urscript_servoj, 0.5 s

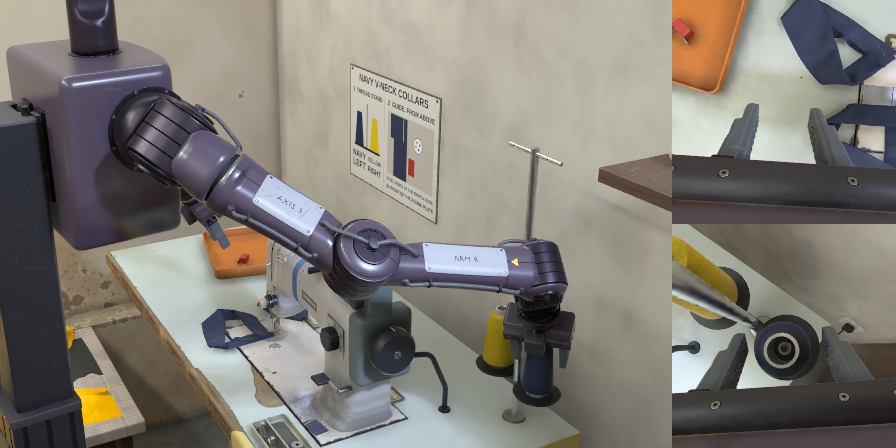R joints 46 38 -27 39 -62 -17 24, 652 -392 917, 41 28 -87, 56 -83 0, 68. L joints -18 37 19 105 -65 -42 61, 431 392 916, 42 -5 -91, -10 -100 1, 45. Torso joints 861. Base. Camera -397 -1333 1724, 51 77 -38, 83 -56 -1
servoj([0.8052, 0.6647, -0.4785, 0.6829, -1.0790, -0.2984, 0.4273]) # right
rq_move(98) # right
servoj([-0.3116, 0.6412, 0.3375, 1.8396, -1.1275, -0.7283, 1.0584]) # left
rq_move(150) # left
set_torso([0.861])
set_base([0.000, 0.000, 0.0000])

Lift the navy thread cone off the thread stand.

servoj([0.8072, 0.6628, -0.4767, 0.6729, -1.0792, -0.2905, 0.4223]) # right
rq_move(199) # right
